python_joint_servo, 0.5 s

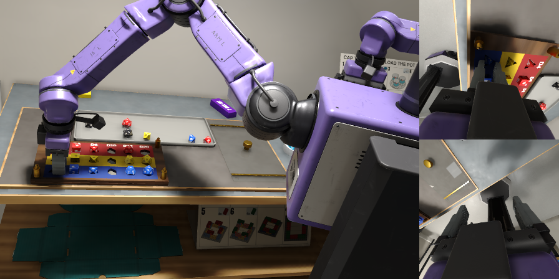R joints 120 19 86 108 86 105 -126, 358 19 1114, 0 0 -100, 0 -100 0, 94. L joints 139 43 -78 100 76 -53 -6, 124 695 891, 13 5 -99, 93 33 14, 20. Torso joints 770. Base. Camera -661 318 1519, 86 3 -50, 15 -97 19
right.servo_j([2.100, 0.337, 1.494, 1.893, 1.501, 1.832, -2.197])
right.gripper.move(0.094)
left.servo_j([2.430, 0.743, -1.357, 1.750, 1.324, -0.919, -0.100])
left.gripper.move(0.020)
torso.move(0.770)
base.move(0.000, 0.000, 0.000)

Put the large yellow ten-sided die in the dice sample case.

right.servo_j([2.100, 0.339, 1.494, 1.894, 1.501, 1.832, -2.198])
left.servo_j([2.446, 0.699, -1.388, 1.770, 1.314, -0.955, -0.073])
left.gripper.move(0.021)
